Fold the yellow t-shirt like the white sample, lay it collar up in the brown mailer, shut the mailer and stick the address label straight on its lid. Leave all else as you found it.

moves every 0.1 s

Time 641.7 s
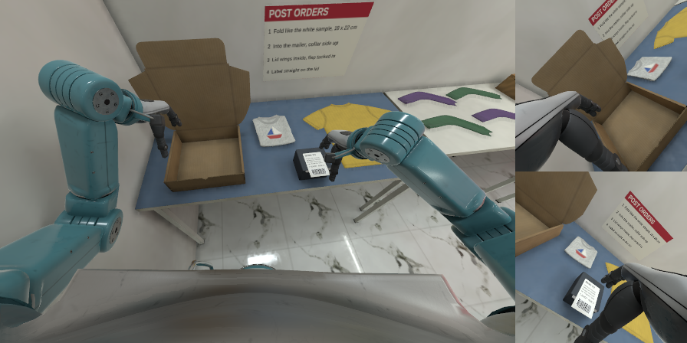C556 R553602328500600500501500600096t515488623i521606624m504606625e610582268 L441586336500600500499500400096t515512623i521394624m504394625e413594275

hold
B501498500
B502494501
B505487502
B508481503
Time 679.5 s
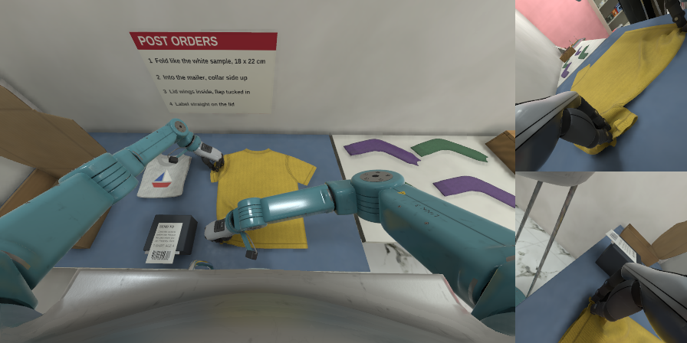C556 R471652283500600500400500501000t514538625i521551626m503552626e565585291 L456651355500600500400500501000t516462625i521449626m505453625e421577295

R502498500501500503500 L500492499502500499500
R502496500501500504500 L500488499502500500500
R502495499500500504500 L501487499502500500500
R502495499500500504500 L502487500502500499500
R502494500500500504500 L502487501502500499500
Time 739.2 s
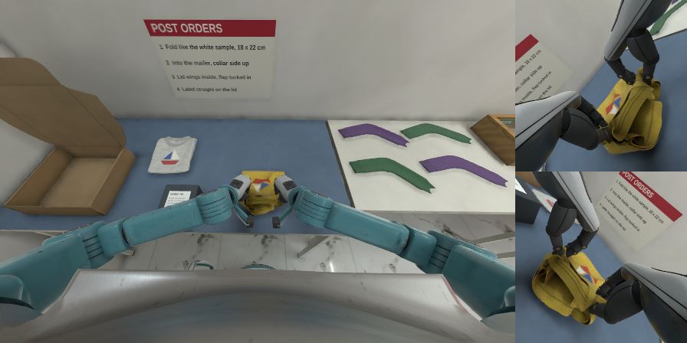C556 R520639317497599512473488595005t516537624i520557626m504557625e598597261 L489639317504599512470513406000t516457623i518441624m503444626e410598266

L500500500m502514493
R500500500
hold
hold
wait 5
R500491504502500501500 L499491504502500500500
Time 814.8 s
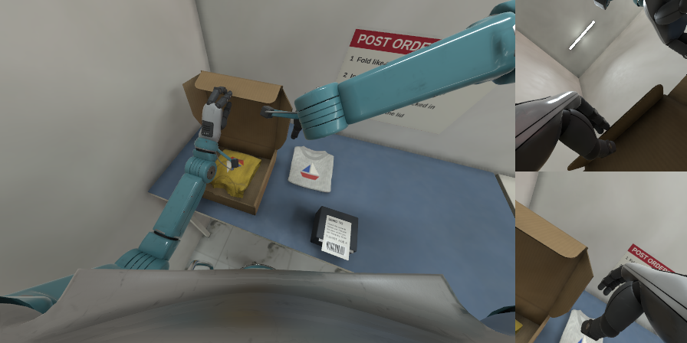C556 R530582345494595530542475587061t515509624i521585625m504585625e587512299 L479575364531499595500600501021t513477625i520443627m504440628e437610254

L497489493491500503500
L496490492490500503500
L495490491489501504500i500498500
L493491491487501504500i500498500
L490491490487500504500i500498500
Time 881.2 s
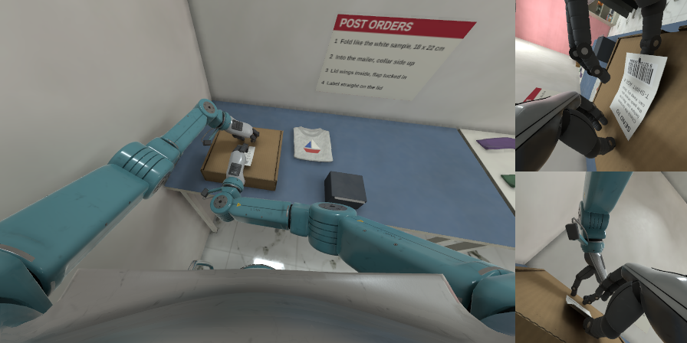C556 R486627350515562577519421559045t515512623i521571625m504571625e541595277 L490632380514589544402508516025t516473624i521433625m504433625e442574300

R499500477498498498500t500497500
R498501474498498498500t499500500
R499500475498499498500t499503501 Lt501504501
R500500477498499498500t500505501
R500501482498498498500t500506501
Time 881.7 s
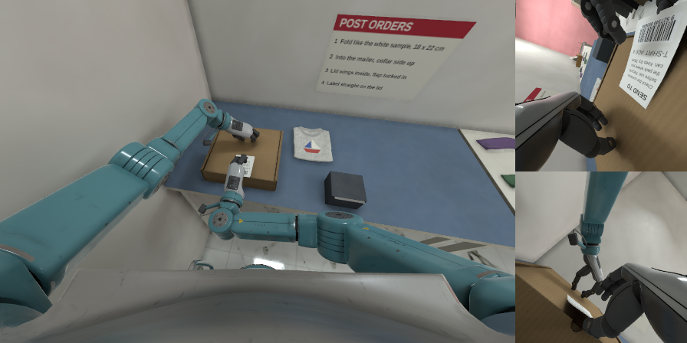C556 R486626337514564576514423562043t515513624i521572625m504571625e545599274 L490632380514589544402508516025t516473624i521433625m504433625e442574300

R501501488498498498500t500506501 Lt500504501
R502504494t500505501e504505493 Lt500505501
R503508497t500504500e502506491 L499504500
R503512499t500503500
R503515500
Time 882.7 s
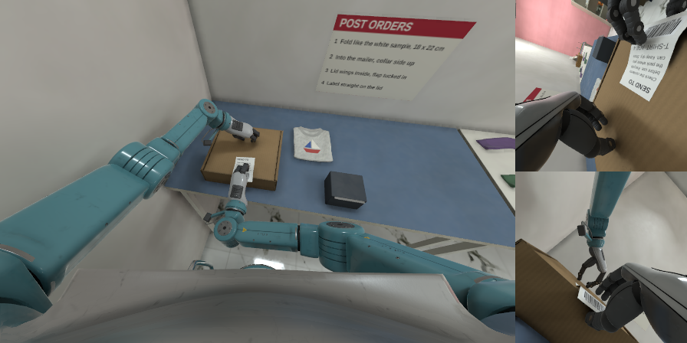C556 R488635335514565575512424563035t515521624i521572625m504571625e546602269 L490632380514589544402508516026t515474625i521433625m504433625e442574300

R501503506
Rt500499500 Lt500505500
Rt500502500
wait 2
Lt501504501
L499504500
R499500498502499500500t500501500 L498501500
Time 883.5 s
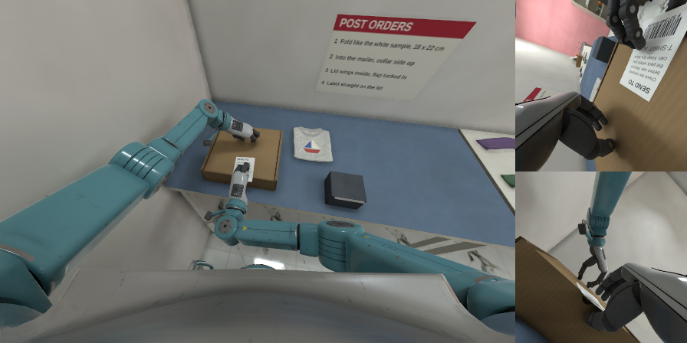C556 R488635336514565575512424563035t515522624i521572625m504571625e546601270 L490632380514589544402508516027t515474624i521433625m504433625e442574300

R498499495504498499500 L497498500
R498499493505497499500 L495495500500501499500
R498499492505496499500 L495492500t501501500
R498499493505496499500e504505494 L493491501t500497500
R499499495506496499500e504505492 L491492501
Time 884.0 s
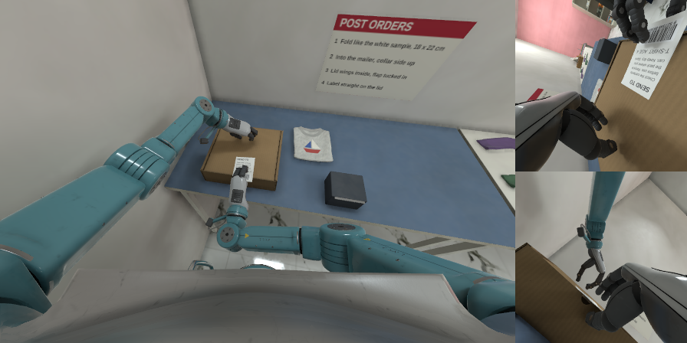C556 R487634333511558581508418557034t515522624i521572625m504571625e548603268 L488629380515588544402509517029t516477625i521433625m504433625e439575299

R499500496506496500500 L487492502t500497500
R500500497505496500500 L483492503
R500500499504498499500 L478493504
R500500500502499499500 L475493504
L471493504
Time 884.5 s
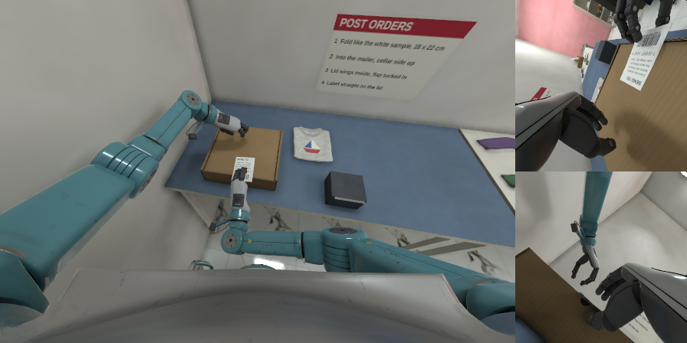C556 R486634332507551586504414551034t515522624i521572625m504571625e549604266 L478626381515588544402509517027t516474625i521433625m504433625e433574299

L469494505
L477496504
hold
hold
L500500500
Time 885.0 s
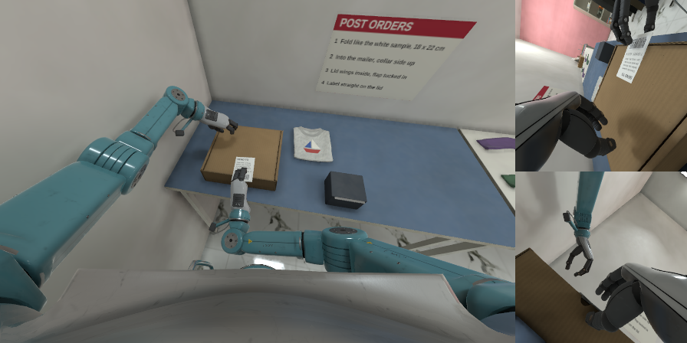C556 R486634332507551586504414551034t515522624i521572625m504571625e549604266 L469624383515588544402509517027t516474625i521433625m504433625e430571300

hold
Rt500504500i500496500m501496500
Rt500505500i500495500m501495500
Rt500505500i500495500m500495500
Rt500505500i500495500m500495500
Rt500504500i500495500m500495500
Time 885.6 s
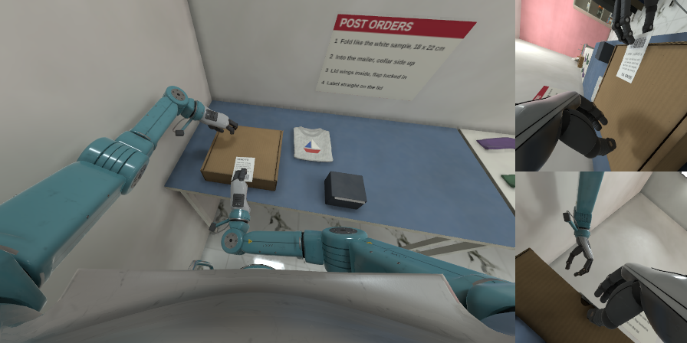C556 R486634332507551586504414551022t515528624i521565625m504565625e549604266 L469624383515588544402509517027t516474625i521433625m504433625e430571300

Rt500504500i500495500m500495500
Rt500504500i500495500m500495500
Rt500505500i500495500m500495500
Rt500505500i500495500m500495500
Rt500505500i500494500m500495500
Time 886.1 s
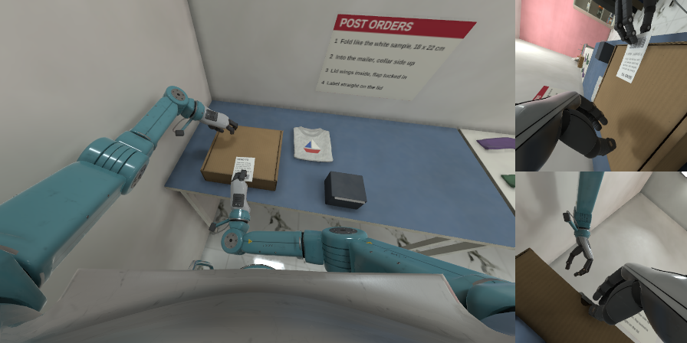C556 R486634332507551586504414551008t516535625i521558626m504557626e549604266 L469624383515588544402509517027t516474625i521433625m504433625e430571300

Rt500505500i500494500m500495500
Rt499505500i500494500m500494500
Rt499505500i500495500
Ri500498499m500499499
Rt500505498i500496498m500498498
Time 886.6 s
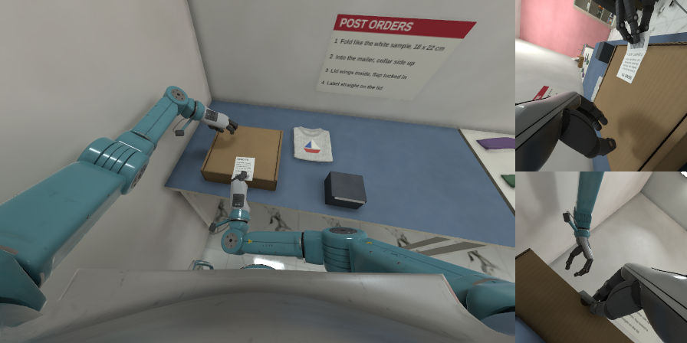C556 R486634332507551586504414551000t515538625i521552626m504553626e549604266 L469624383515588544402509517027t516474625i521433625m504433625e430571300

Rt501509496i500494497m500497497
Rt501512495i500494497m500497498
Ri499496497m500498499
Ri499496498
Ri499495497
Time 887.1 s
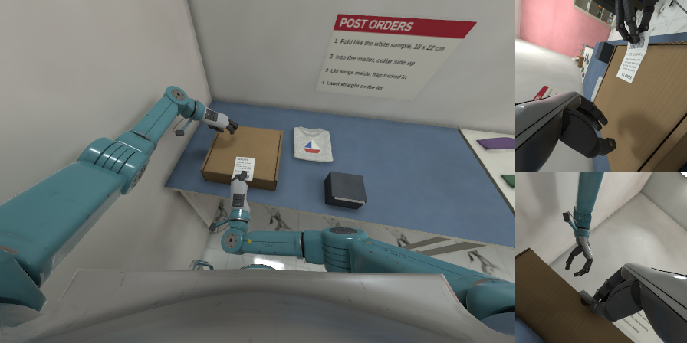C556 R486634332507551586504414551000t515540624i521552625m504552624e549604266 L469624383515588544402509517027t516474625i521433625m504433625e430571300

hold
Rt501510497i500493497
R500498500
R500496500
R500495500
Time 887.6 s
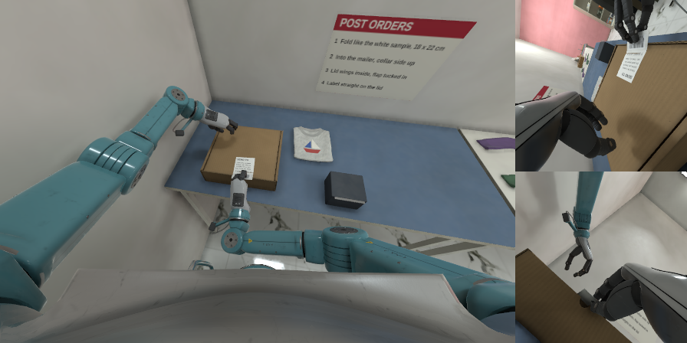C556 R486633332507551585504414551000t515540624i522552625m504552625e549604267 L469624383515588544402509517027t516474625i521433625m504433625e430571300

R500494500
R500493501500500501500
R500494501
R500494501
R500494501
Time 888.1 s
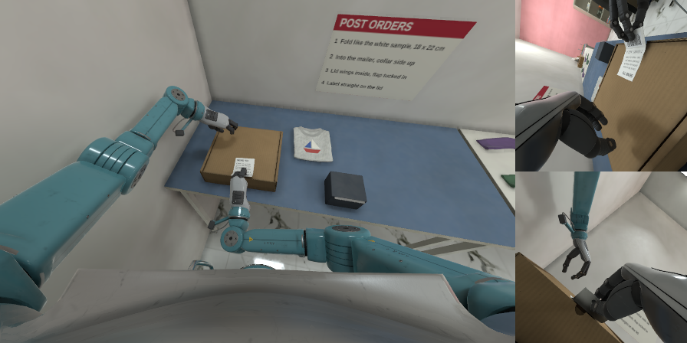C556 R486630332507552585505414551000t515541624i522552625m504552625e550603267 L469624383515588544402509517027t516474625i521433625m504433625e430571300

R500494501
R500494502
R500494502
R500495502
R500495502
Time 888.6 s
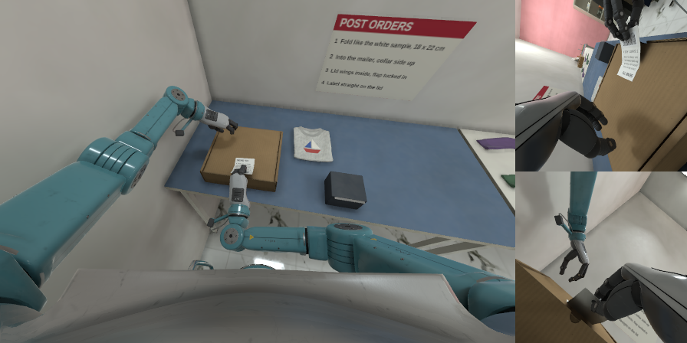C556 R486627333507552585505414551000t515541624i522552625m504552625e551603268 L469624383515588544402509517027t516474625i521433625m504433625e430571300

R500494502
R500494502
R500494502
R500494502
R500495502
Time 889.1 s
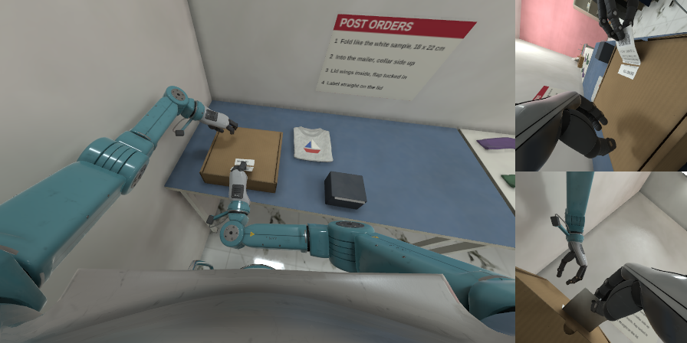C556 R486624334507552585505414551000t515541624i522551625m504552625e552602270 L469624383515588544402509517027t516474625i521433625m504433625e430571300

R500495502
R500494502
R500494502
R500494502
R500494502
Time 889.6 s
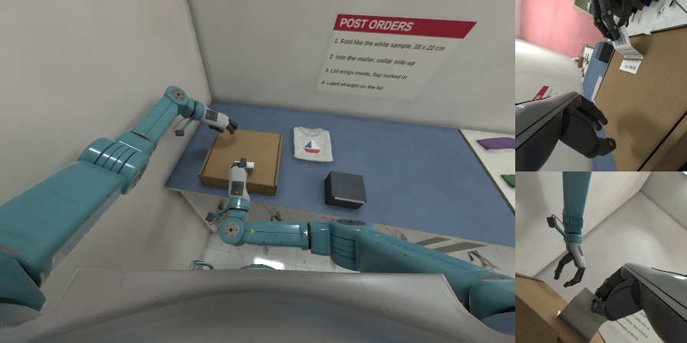C556 R486621336507552585505414551000t515541624i522551625m504552625e553602270 L469624383515588544402509517027t516474625i521433625m504433625e430571300

R500494502
R500494502
R500494502
R501494503
R500494503
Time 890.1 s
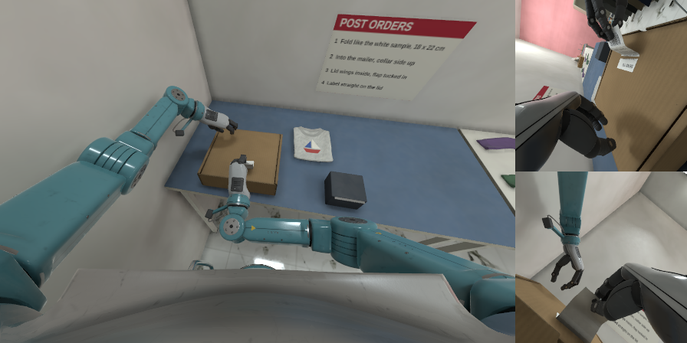C556 R487618337507552585504414551000t515541624i522552625m504552625e554601272 L469624383515588544402509517027t516474625i521433625m504433625e430571300

R500494502
R500494502
R500495502
R500495502
R500494502
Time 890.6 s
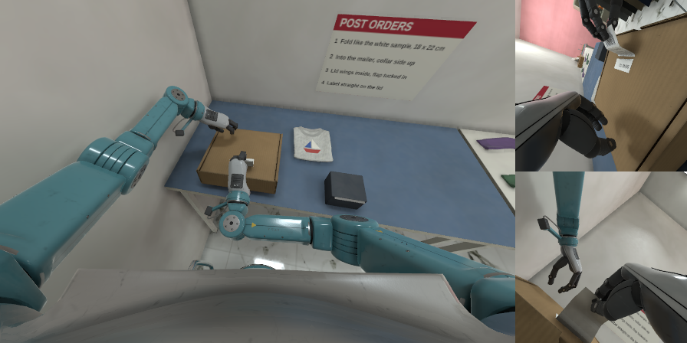C556 R487615338507552585505414551000t515541624i522552625m504552625e554601273 L469624383515588544402509517027t516474625i521433625m504433625e430571300

R500494503
R500495502
R500497501t502509497i498492497
hold
hold
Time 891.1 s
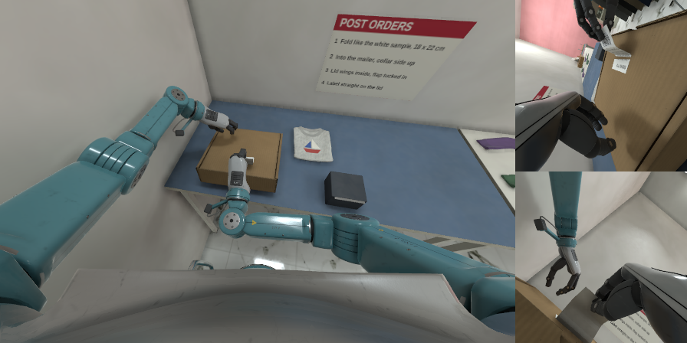C556 R487614339507552585505414551000t515541624i520551625m504552625e554600273 L469624383515588544402509517027t516474625i521433625m504433625e430571300

R500504498e499499502 L501500495499500501500
R500508497 L502500490498500501500
R499509497 L502500488497500501500
R499508496 L502500489497500501500
R499508496 L502501489497500501500
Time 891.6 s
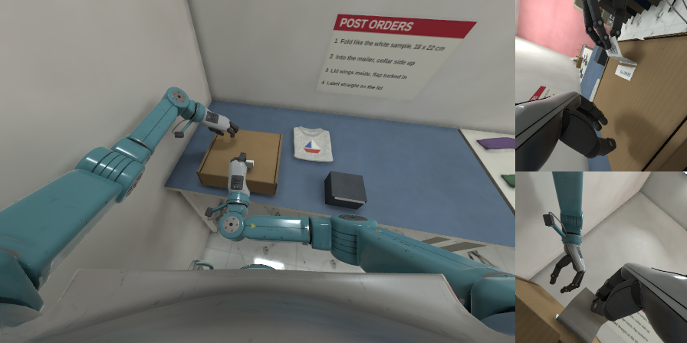C556 R486618337507551585504414551000t515540624i520551625m504552625e554601273 L470624378514590540402508516027t516474625i521433625m504433625e426575297

R500508497 L502501489497500501500
R500507498 L501500490497500502500
R500507498 L501501491496500502500
R500506497 L501501492
R500505498 L501501492497500501500
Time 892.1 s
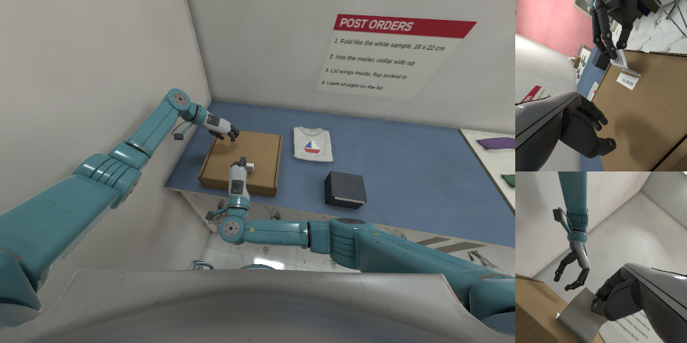C556 R486621336507552585505414551000t515541624i520551625m504552625e553602271 L470624373511593536401506516027t516474625i521433625m504433625e424578295

R500504499500500499500 L501501492497500501500
R500503499 L501501493497500501500
R500502499 L501502494
L500503494
R500501500 L500506494
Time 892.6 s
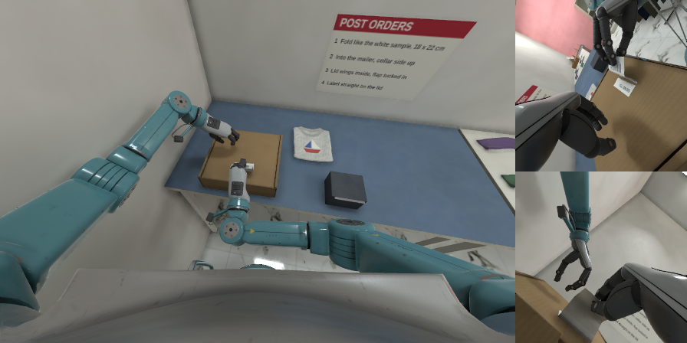C556 R486622336507551585504414551000t515541624i520551625m504552625e552602271 L471625369510594533401505515027t516474625i521433625m504433625e422579294

L500507494
Rt501509497m500498500 L500509494
L500509495
L500510496
L499510497
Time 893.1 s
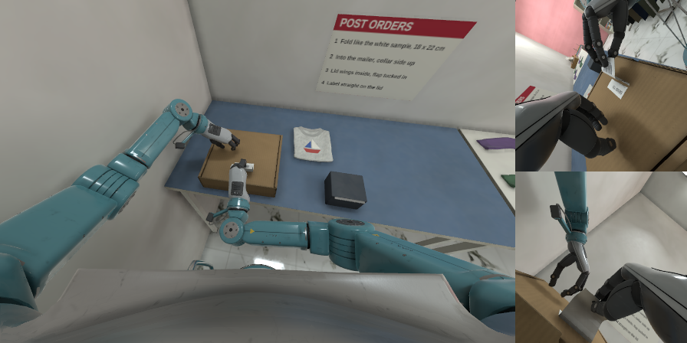C556 R486623336507551585504414551000t515541624i520551625m504552626e552602271 L471630366510594533401505515027t516474625i521433625m504433625e421582291

L499506498
L500502499
hold
hold
L500501500
L500503500
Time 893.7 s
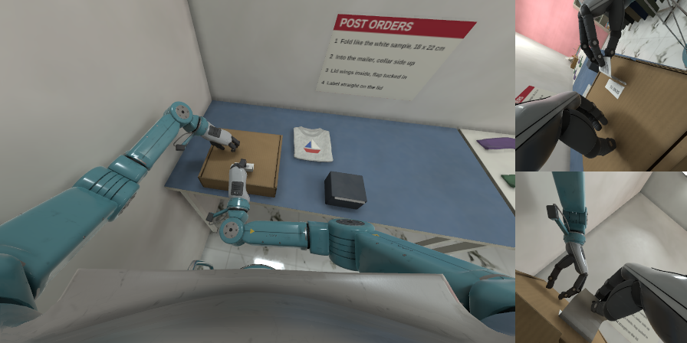C556 R486623336507551585504414551000t515541624i520551625m504552626e552602271 L470631366510594533401505516027t516474625i521433625m504433625e421583290

L500505500
L500504500
L500504500
hold
Lt500499499
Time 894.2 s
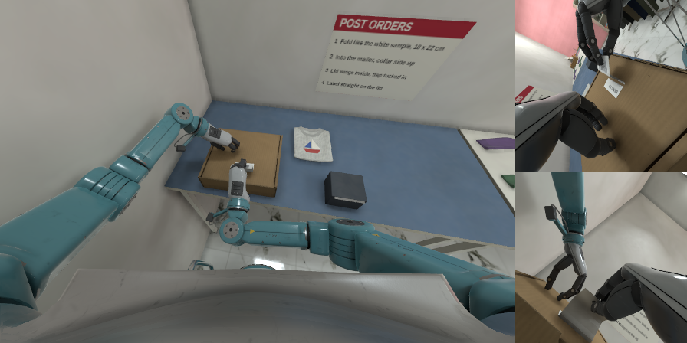C556 R486623336507551585504414551000t515541624i520551625m504552626e552602271 L470632366510594533401505515026t515474625i521433625m504433625e422583291

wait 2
Lt500499500
hold
Rt501511496i500491496m501497498
R500499500t501513495i500490496m501496498
R500498501t501514494i500489495
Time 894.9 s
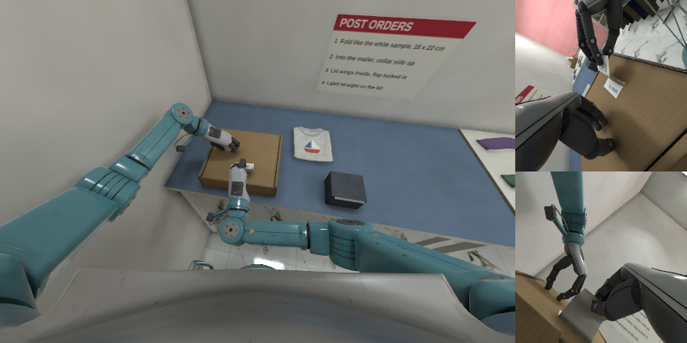C556 R486622336507551585504414551000t515541624i521551625m504552625e552602271 L470632366510594533401505515026t515474624i521433625m504433625e422583291

R500498501
R500498501
R500498501
R500497501
R500497501
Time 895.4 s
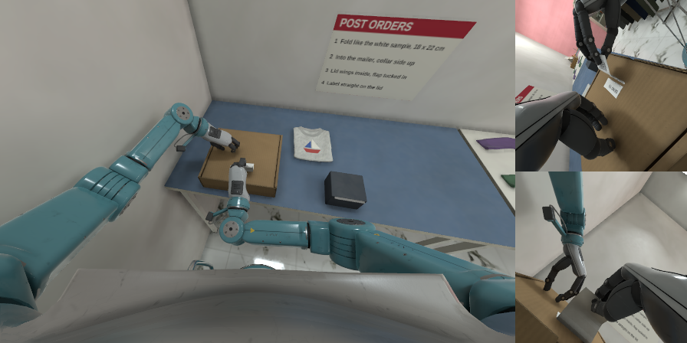C556 R486621336507552585504414551000t515541624i521551625m505552625e553602271 L470632366510594533401505515026t515474624i521433625m504433625e421583291

R500497501 Lt500498501
R500497501
R500497500
R499497500 Lt500499500
R499496500
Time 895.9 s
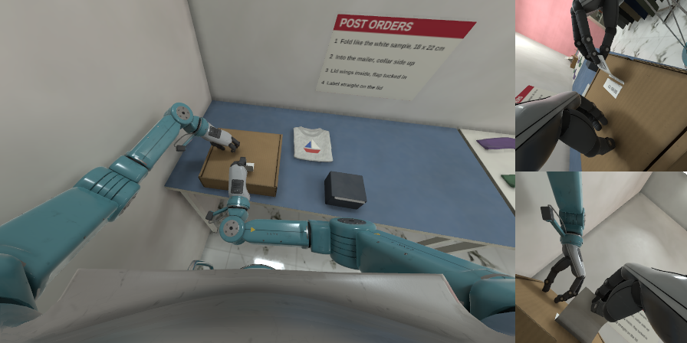C556 R486620336507552585504414552000t515540624i521551625m505552625e553602271 L470632366510594533401505515025t515473625i521433625m504433625e421583291

R499496501
R500497500
R501499500 L501503500t501500500
R501499501 Lt501501500
R500498501
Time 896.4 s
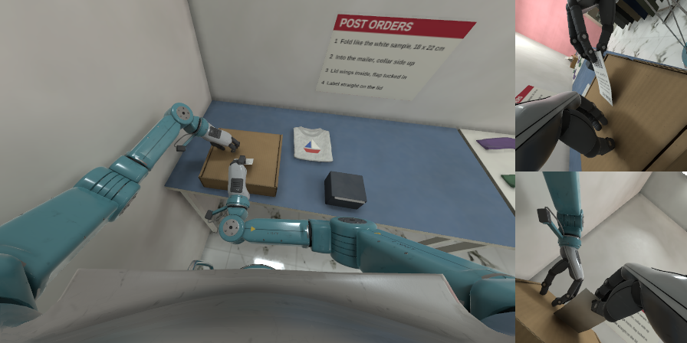C556 R486619336507551585504414551000t515541623i521551625m505553626e553601272 L470632366510594533401505515025t514473625i521433625m504433625e421583291

R500498501
R500498501t502513496 Lt501500499
hold
hold
Lt502500500
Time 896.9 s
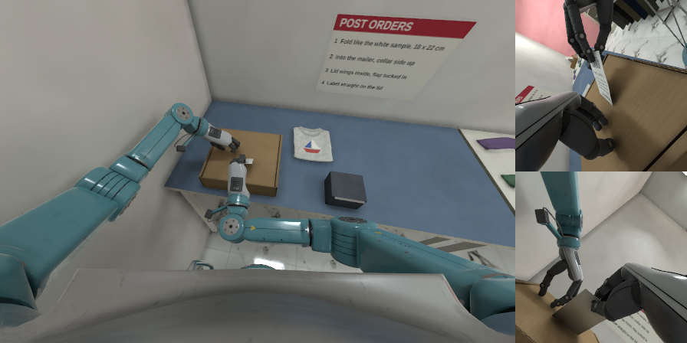C556 R486618337507551585504414551000t515541624i521551625m505553626e554601272 L471632366510594533401505515025t515474624i521433625m504433625e422583291

R500500500 Li500499500
hold
hold
R500497501 L496498502
R500494501m500495497 L493494505t502500501
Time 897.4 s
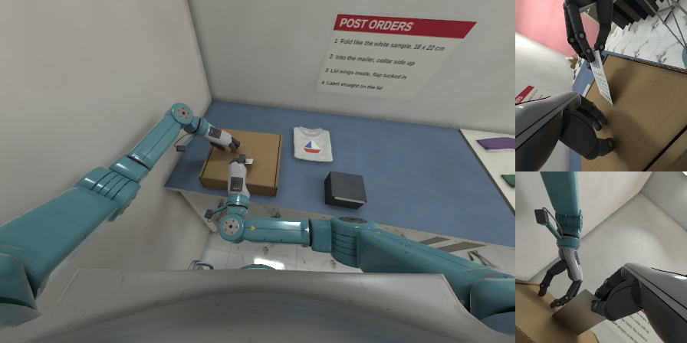C556 R486617336507551585504414551000t515541624i521551625m505553626e554601272 L470632366510594532401505516026t516473624i521433625m504433625e421583291

R500492502 L491491507500499500500t500500501
R500493502 L492491506
R500495503 L494492505t499500500
R500497503 L495493505
R500498504500501500500 L497493505
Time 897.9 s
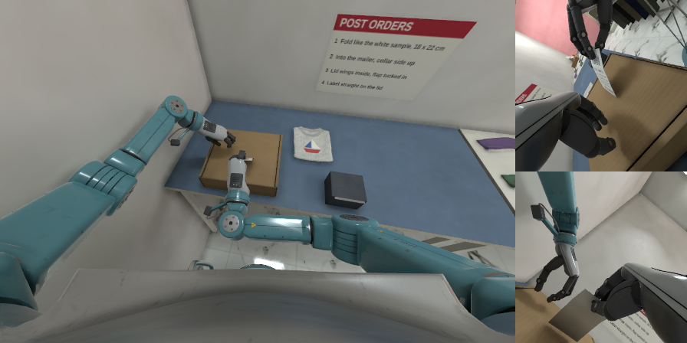C556 R486614338507551585504414551000t515541624i521551625m504553625e554601273 L466628369510594533401505515026t516474625i521433625m504433625e421580292

R500499504500502501500 L498494504
R499500505500503501500t503514495i499490496 L499495504
R499500506500503501500 L499496504
R500500508500503501500 L499496504
R500500509500503501500e494496505 L499496504
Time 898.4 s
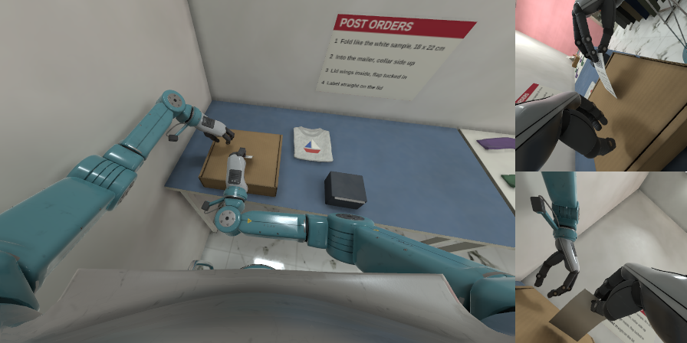C556 R486614341510552585508414551000t515541624i522551625m504553625e551600273 L465625371510594532401505515026t516474625i521433625m504433625e421578294

R500500509500503501500 L500495504
R500500510500503501500 L500496504
R499500511 L500496504
R499500512500502500500 L500497504
R500500513500503501500 L500497504
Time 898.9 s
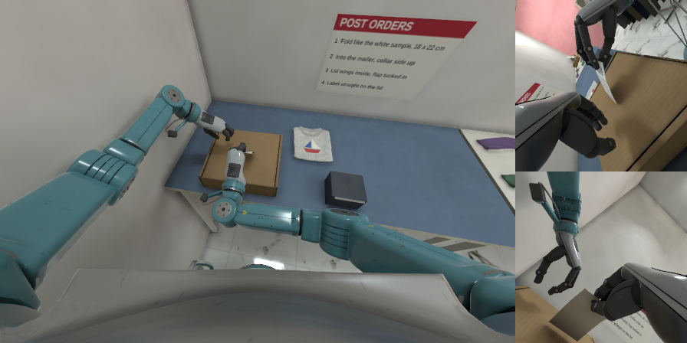C556 R486614346514552585511414551000t515541624i522551625m504553625e547598275 L465623373510594533401505515026t516474625i521433625m504433625e423575296

R500501514500503501500 L500498504
R500501514500503501500 L501498505
R499500515500503501500e489490508 L501498504
R499500516500503501500e489487511 L501499504
R500500516500502500500e490489509 L501499504
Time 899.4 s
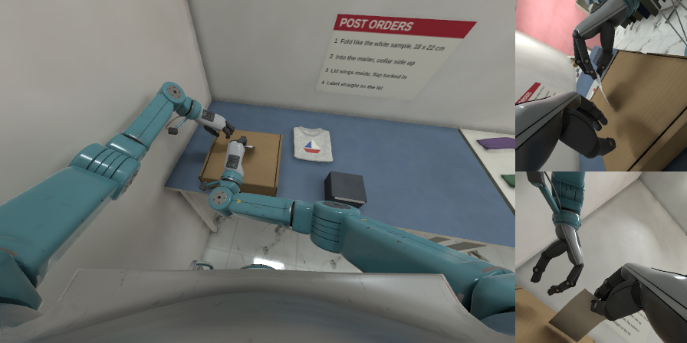C556 R486614354518552584515415550000t515541624i522551625m504553625e541594278 L466622376510594533401505515026t516474625i521433625m504433625e425573298

R500501510500501500500
hold
L500501500499500501500
hold
L500500500500500500500
